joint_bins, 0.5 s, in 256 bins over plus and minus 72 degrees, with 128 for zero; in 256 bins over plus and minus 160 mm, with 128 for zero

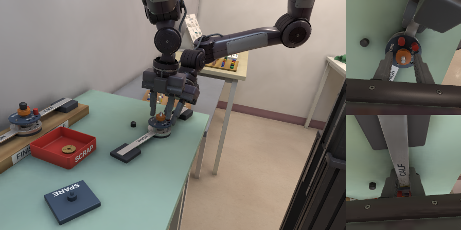R joints -6 15 -18 85 -53 -36 -10, 365 -40 861, 12 56 -82, -98 20 0, 18. L joints 72 9 -119 85 -57 -15 -101, 376 15 906, 0 1 -100, -100 -7 0, 36. Torso joints 945. Base. Camera 173 656 1224, 23 -87 -43, -95 -30 11

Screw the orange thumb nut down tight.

128 128 128 128 128 128 128 0 128 129 128 128 128 128 130 0 128 128 128 128
